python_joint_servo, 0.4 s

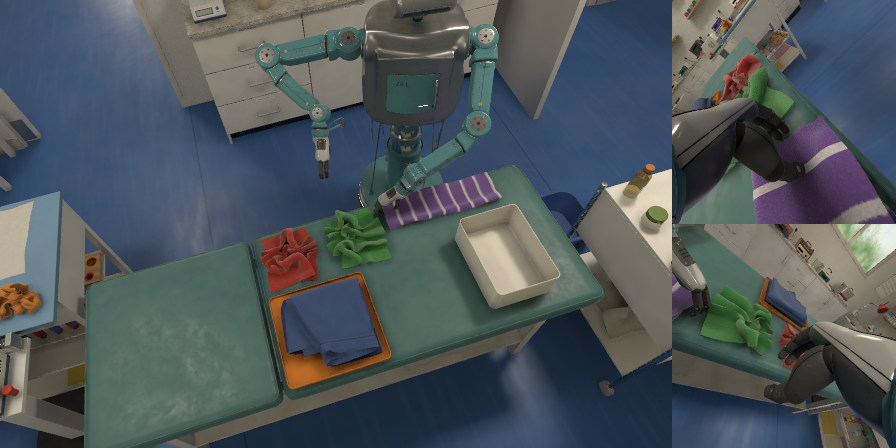R joints 69 86 -96 136 16 -51 81, 400 -332 862, 10 0 -99, 99 -1 10, 46, tips 15 16 125, 21 77 126, 4 77 126. L joints 64 2 -91 58 69 -37 -14, 485 -85 715, -2 5 -100, -34 94 5, 52, tips 15 -14 124, 21 -80 125, 4 -80 125. Torso joints 290. Base. Camera 1543 -127 2253, -54 -9 -84, -6 100 -7
right.servo_j([1.207, 1.505, -1.680, 2.368, 0.271, -0.883, 1.407])
right.gripper.move(0.046)
right.move_thumb(0.015, 0.016, 0.125)
right.move_index(0.021, 0.077, 0.126)
right.move_middle(0.004, 0.077, 0.126)
left.servo_j([1.118, 0.039, -1.591, 1.019, 1.207, -0.653, -0.239])
left.gripper.move(0.052)
left.move_thumb(0.015, -0.014, 0.124)
left.move_index(0.021, -0.080, 0.125)
left.move_middle(0.004, -0.080, 0.125)
torso.move(0.290)
base.move(0.000, 0.000, 0.000)

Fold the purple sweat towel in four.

right.servo_j([1.207, 1.504, -1.679, 2.367, 0.273, -0.883, 1.407])
left.servo_j([1.117, 0.026, -1.573, 0.963, 1.249, -0.653, -0.299])
left.gripper.move(0.053)
left.move_thumb(0.015, -0.013, 0.125)
